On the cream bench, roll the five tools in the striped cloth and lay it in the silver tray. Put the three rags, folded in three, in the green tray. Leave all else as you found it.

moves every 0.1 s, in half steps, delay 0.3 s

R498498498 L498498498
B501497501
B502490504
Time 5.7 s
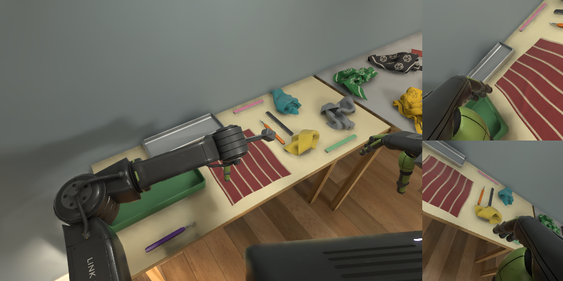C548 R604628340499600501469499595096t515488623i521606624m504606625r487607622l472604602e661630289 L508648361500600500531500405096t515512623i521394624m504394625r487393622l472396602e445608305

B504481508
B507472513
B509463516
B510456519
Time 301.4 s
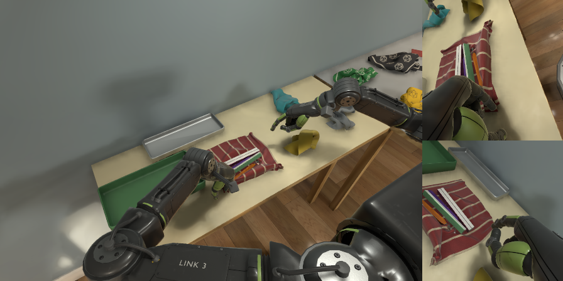C548 R569661401490599486417500556000t533578595i529610621m505540564r490538559l478537555e665640385 L509680356489599487435483426019t515477624i515429625m506457574r490460566l479461560e467610279

hold
L501502498
hold
L501502498
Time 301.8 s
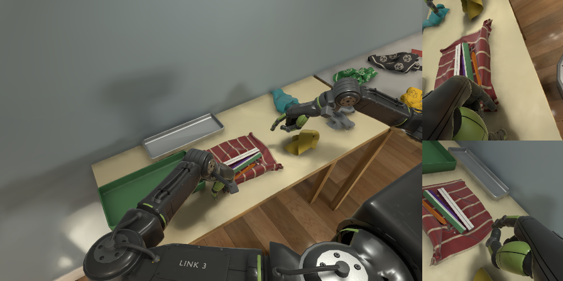C548 R569661401490599486417500556000t533578595i529610621m505540564r490538559l478537555e665640385 L508681356489599487435483426019t515477624i515429625m506457574r490460566l479461560e467611279

hold
hold
L501500498
hold
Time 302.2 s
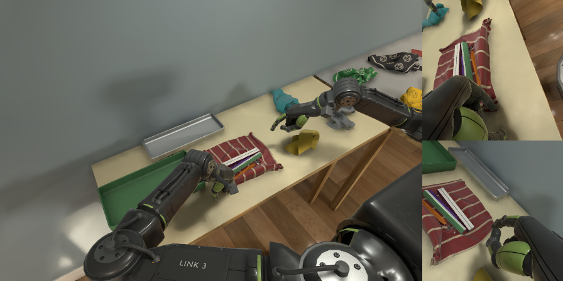C548 R569661401490599486417500556000t533578595i529610621m505540564r490538559l478537555e665640385 L508681356489599487435483426019t515477624i515430625m506457574r490460566l479461560e467611279

Li499500500
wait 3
L504500495
L505500491i500500501
L507500490
L509500486
L512502483
L512502481499500502500
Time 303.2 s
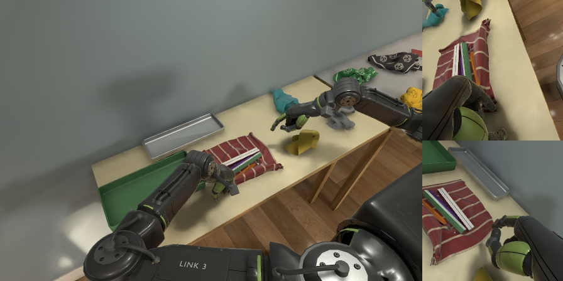C548 R569661401490599486417500556000t533578595i529610621m505540564r490538559l478537555e665640385 L509681355489599487435483426018t515477624i515430625m506457574r490460566l479461560e467611278

L512500481
L514500481i500499500
L514502481
L514502481
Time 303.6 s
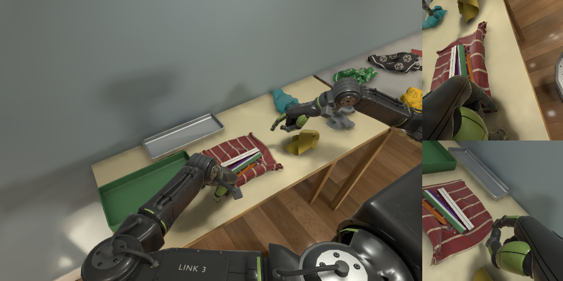C548 R569661401490599486417500556000t533578595i529610621m505540564r490538559l478537555e665640385 L511681353489599487435483426018t515477624i515430626m506457574r490460566l479461560e467611276

L514500481498500499500
L512500483i500498500
L511500485
L511500487
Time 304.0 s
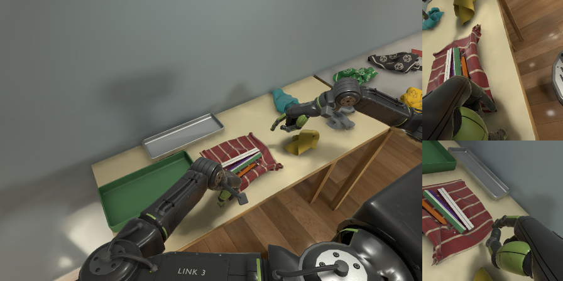C548 R569661401490599486417500556000t533578595i529610621m505540564r490538559l478537555e665640385 L514681348488599487435483426018t515477624i515431626m506457574r490460566l479461560e466611274

L507500490
L506500494
hold
hold
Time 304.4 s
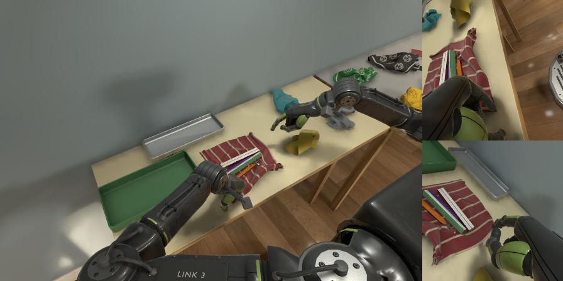C548 R569661401490599486417500556000t533578595i529610621m505540564r490538559l478537555e665640385 L516681345489598487435483426018t515477624i515430625m506457574r490460566l479461560e466611273

hold
hold
hold
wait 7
Li501499500
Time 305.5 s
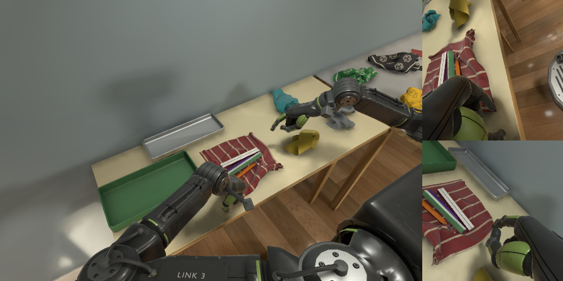C548 R569661401490599486417500556000t533578595i529610621m505540564r490538559l478537555e665640385 L517681345489598487435483426018t515477624i515430625m506457574r490460566l479461560e466611273

hold
hold
hold
Li499499500
hold
hold
Li499498500
hold
hold
hold
Li500499501
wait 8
Li499498500
hold
hold
hold
hold
hold
R504498493498496499500
R507498485499494497500
R509500480501492498500
R510502474501490498500
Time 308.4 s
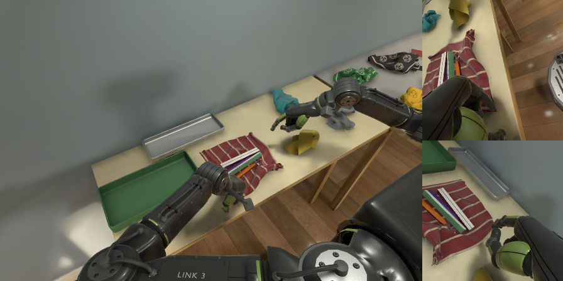C548 R569661401490599486417500556000t533578595i529610621m505540564r490538559l478537555e665640385 L517681345489598487435482426018t515477624i515430625m506457574r490460566l479461560e466611273

R515504467499488496500
R516506463499488496500
R513508464499488496500 Li500498500
R513510466501488496500
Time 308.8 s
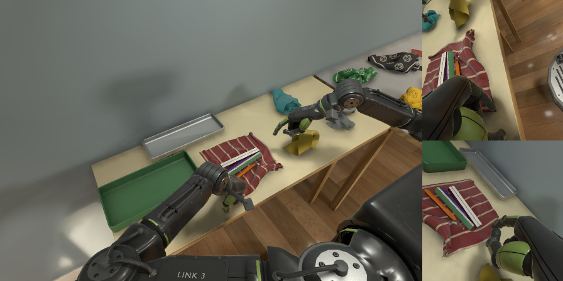C548 R571661396493599485414502550000t533578595i529610621m505540564r490538559l478537555e667639385 L517681345489598487435482426018t515477624i515430625m506457574r490460566l479461560e466611273

R512512468501490498500
R512514470499494497500 Li500498501
R509514471
R508518475
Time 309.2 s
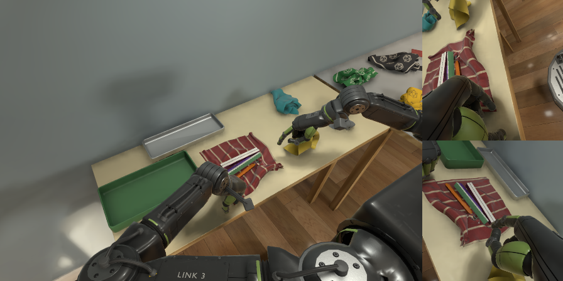C548 R574664388498599485410504543000t533578595i529610621m505540564r490538559l478537555e669639384 L517681345489598487435482426019t515477624i515429625m506457574r490460566l479461560e466611273

R507524477500498500500
R506528481
R506532481500500500500
R507534483
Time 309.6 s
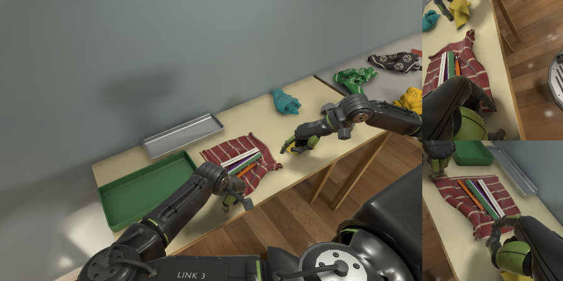C548 R576667383499599484409505541000t533578595i529610621m505540564r490538559l478537555e672641381 L517681345489598487435483426018t515477624i515430626m506457574r490460566l479461560e466611273

R509534486
R510534488
R510528488
R509522490
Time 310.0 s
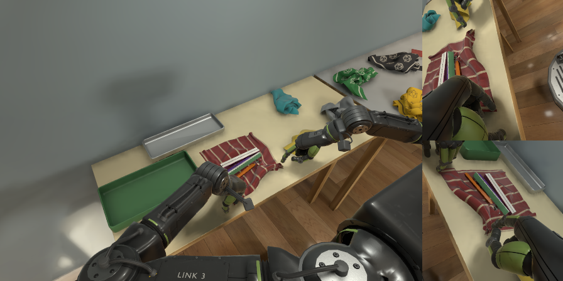C548 R577675379499599484409505540000t533578595i529610621m505540564r490538559l478537555e674643378 L517681345489598487435483426019t515477624i515430626m506457574r490460566l479461560e466611273

R506516494
R504512495 Li499498500
hold
hold
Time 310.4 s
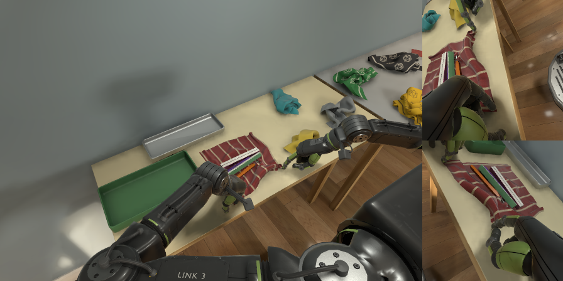C548 R579681377499599484409505540000t533578595i529610621m505540564r490538559l478537555e677644375 L517681345489598487435483426019t515477624i515430626m506457574r490460566l479461560e466611273

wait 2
R500500500
R500502500
R501502498
hold
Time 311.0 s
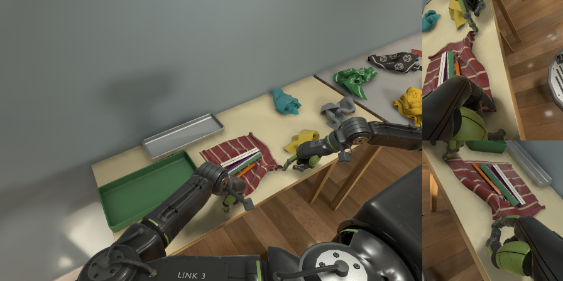C548 R579683376499599485409505540000t533578595i529610621m505540564r490538559l478537555e678644374 L517681345489598487435483426019t515477624i515430625m506457574r490460566l479461560e466611273

R501500498
R501502498
hold
R500502500
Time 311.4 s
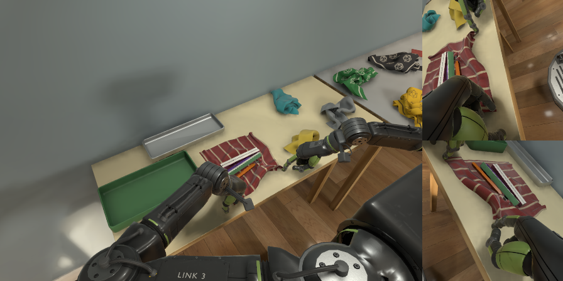C548 R579683376499599485409505540000t533578595i529610621m505540564r490538559l478537555e678645374 L517681345489598487435483426019t515477624i515430625m506457574r490460566l479461560e466611273

hold
R501500498 Li500499500
R501500498
hold
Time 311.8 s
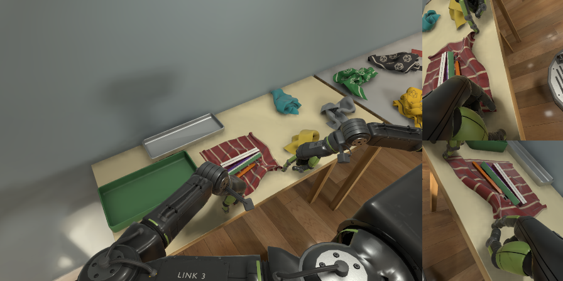C548 R579684376499599485409505540000t533578595i529610621m505540564r490538559l478537555e678645374 L517681345489598487435483426019t515477624i515430625m506457574r490460566l479461560e466611273

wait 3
Li500498500
R501500498
R501502498
hold
R501502498
hold
Li500499501
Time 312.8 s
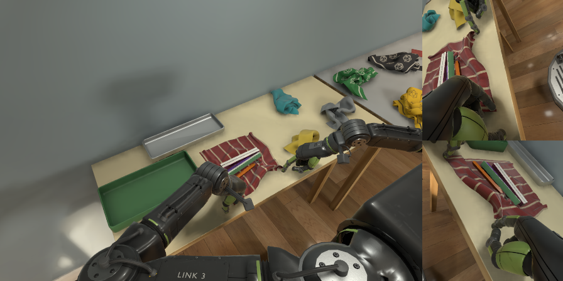C548 R579684376499599485409505540000t533578595i529610621m505540564r490538559l478537555e678645373 L517681345489598487435482426019t515477624i515429625m506457574r490460566l479461560e466611273

hold
hold
R500500500
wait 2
Li499499500
hold
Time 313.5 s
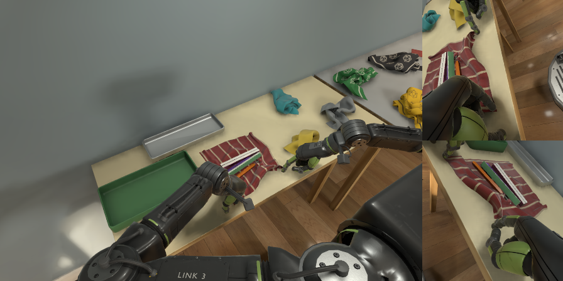C548 R579685376498599485409505540000t533578595i529610621m505540564r490538559l478537555e678645373 L517681345489598487435483426018t515477624i515430626m506457574r490460566l479461560e466611273

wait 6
Ri500499501
Li500498500
hold
Ri500501500
Li500499500
hold
Ri500501499
hold
Ri500501499
Ri500499500
hold
hold
Ri500498500
hold
Ri499498501
Ri499497501
hold
R503500499i499498501
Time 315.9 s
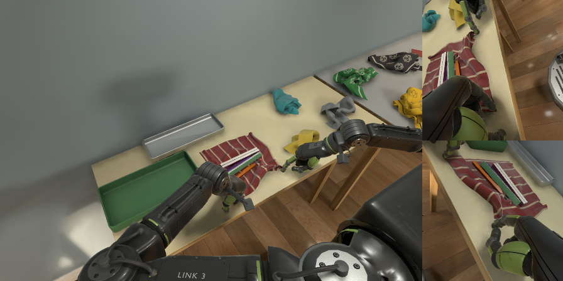C548 R579685376498599485409505540000t533578595i529610621m505540564r490538559l478537555e678645373 L517681345489598487435482426019t515477624i515430625m506457574r490460566l479461560e466611273

Ri499497502 Li500499501
hold
Ri499498501
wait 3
Li500499500
hold
hold
R501494498
R499488497
R494482498501502498500
R492478500i501501500
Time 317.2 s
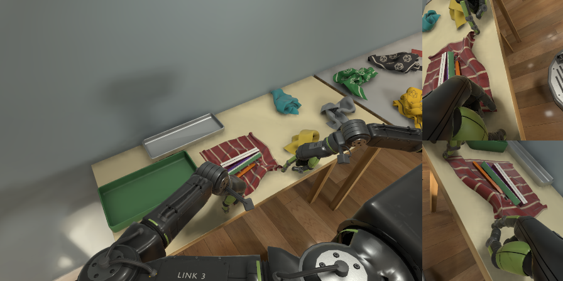C548 R579685376498599485409505540000t533578595i529610621m505540564r490538559l478537555e678645373 L517681345489598487435483426018t515477624i515430626m506457574r490460566l479461560e466611273

R487480500 Li499498499
R482482505
R477488507
R476494509
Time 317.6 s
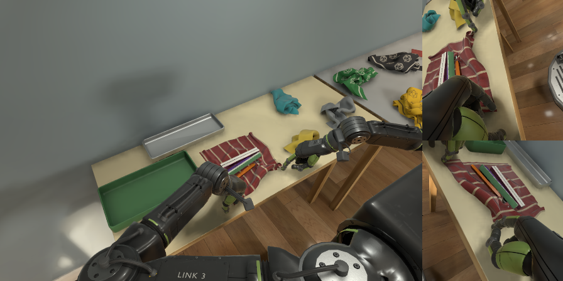C548 R578681376499599485409506541000t533578595i528609622m505540564r490538559l478537555e676645375 L517681345489598487435483426018t515477624i515430626m506457574r490460566l479461560e466611273

R485504508 Li500499501
R494512505
R500516500 Li500500501
R501514498
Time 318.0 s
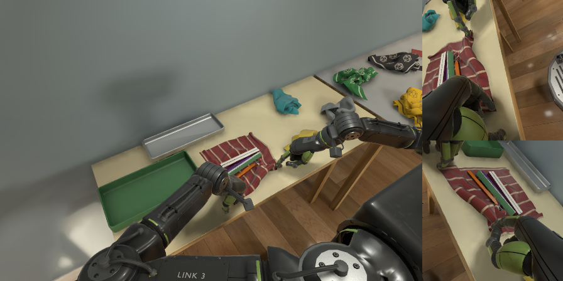C548 R573679378500599485409506541000t533578595i529610622m505540564r490538559l478537555e670647377 L517681345489598487435482426019t515477624i515429624m506457574r490460566l479461560e466611273

hold
hold
hold
hold
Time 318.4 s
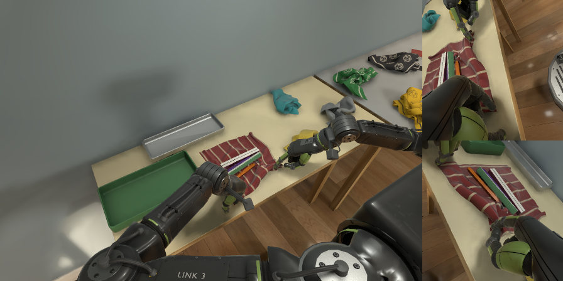C548 R572683378500599485409506541000t533578595i529610622m505540564r490538559l478537555e670648376 L517681345489598487435483426018t515477624i515430625m506457574r490460566l479461560e466611273

R501500498
hold
R501502498
hold
R501502498
hold
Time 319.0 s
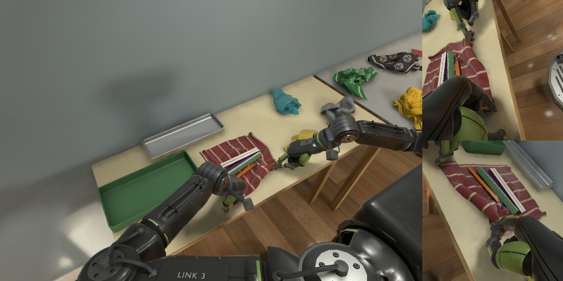C548 R572683378499599485409506541000t533578595i529610622m505540564r490538559l478537555e670648376 L517681345489598487435483426018t515477624i515430625m506457574r490460566l479461560e466611273

R500502500
Li499499500
R501500498
R501500498i500500499
